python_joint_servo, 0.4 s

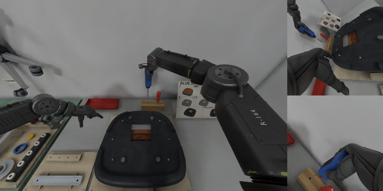R joints 100 10 -102 53 84 -56 38, 701 -24 1092, -1 2 -100, 98 19 -1, 36, tips 16 13 105, 16 63 105, 3 61 105, -10 60 102, -23 58 92. L joints 98 85 -105 123 101 -49 -26, 414 269 1011, 0 0 -100, -53 85 0, 61, tips 12 10 103, 13 -89 104, 5 -36 62, -8 -34 56, -18 -33 50. Torso joints 766. Base. Head 0 42. Camera 135 4 1443, 74 0 -67, 0 -100 0
right.servo_j([1.745, 0.177, -1.777, 0.931, 1.460, -0.984, 0.660])
right.gripper.move(0.036)
right.move_thumb(0.016, 0.013, 0.105)
right.move_index(0.016, 0.063, 0.105)
right.move_middle(0.003, 0.061, 0.105)
right.move_ring(-0.010, 0.060, 0.102)
right.move_little(-0.023, 0.058, 0.092)
left.servo_j([1.705, 1.475, -1.838, 2.150, 1.768, -0.847, -0.447])
left.gripper.move(0.061)
left.move_thumb(0.012, 0.010, 0.103)
left.move_index(0.013, -0.089, 0.104)
left.move_middle(0.005, -0.036, 0.062)
left.move_ring(-0.008, -0.034, 0.056)
left.move_little(-0.018, -0.033, 0.050)
torso.move(0.766)
base.move(0.000, 0.000, 0.000)
head.move(-0.001, 0.732)

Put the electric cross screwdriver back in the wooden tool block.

right.servo_j([1.745, 0.177, -1.776, 0.929, 1.460, -0.986, 0.659])
right.gripper.move(0.021)
right.move_thumb(0.016, 0.036, 0.099)
right.move_index(0.016, 0.051, 0.103)
right.move_middle(0.003, 0.054, 0.102)
right.move_ring(-0.010, 0.057, 0.101)
left.servo_j([1.704, 1.474, -1.839, 2.149, 1.769, -0.846, -0.447])
left.gripper.move(0.060)
left.move_thumb(0.012, 0.011, 0.103)
left.move_middle(0.006, -0.036, 0.063)
